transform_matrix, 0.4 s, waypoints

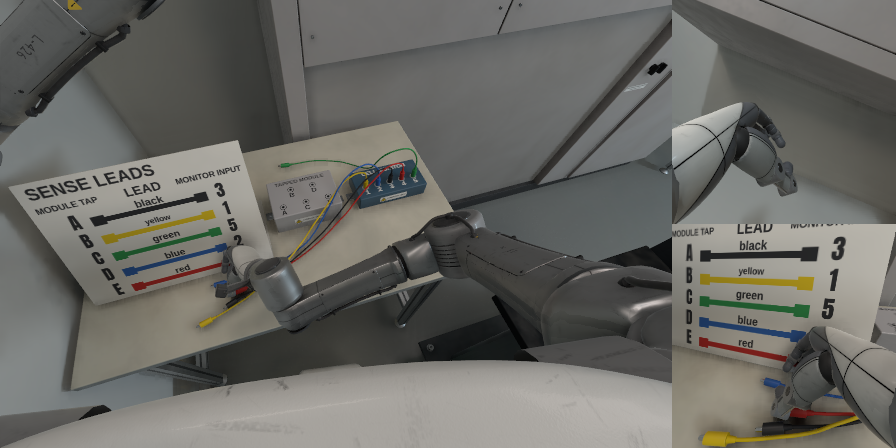R 416 224 22, -10 56 -82, 99 17 0, 13, tips 16 30 122, 18 71 124, 7 47 80, -11 43 71. L 704 250 549, 51 50 -70, -85 18 -49, 13, tips 16 -30 122, 18 -71 124, 6 -47 80, -11 -44 71. Base. Head -7 58. Camera 124 -7 696, 52 -6 -85, -12 -99 0
right matrix: -0.140 0.985 -0.097 0.416 0.809 0.170 0.563 0.224 0.572 0.000 -0.821 0.022; gripper: 0.013; thumb: 0.016 0.030 0.122; index: 0.018 0.071 0.124; middle: 0.007 0.047 0.080; ring: -0.011 0.043 0.071
left matrix: 0.118 -0.850 0.514 0.704 -0.848 0.183 0.497 0.250 -0.517 -0.494 -0.699 0.549; gripper: 0.013; thumb: 0.016 -0.030 0.122; index: 0.018 -0.071 0.124; middle: 0.006 -0.047 0.080; ring: -0.011 -0.044 0.071
base: 0.000 0.000 0.000
head: -0.117 1.012

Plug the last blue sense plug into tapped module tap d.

right matrix: -0.139 0.985 -0.098 0.412 0.809 0.170 0.563 0.238 0.572 -0.001 -0.820 0.005; thumb: 0.017 0.030 0.123; index: 0.017 0.072 0.124; middle: 0.007 0.047 0.079
left matrix: 0.117 -0.850 0.513 0.704 -0.848 0.184 0.498 0.250 -0.518 -0.493 -0.699 0.549; thumb: 0.016 -0.029 0.122; middle: 0.007 -0.047 0.080
head: -0.116 1.012
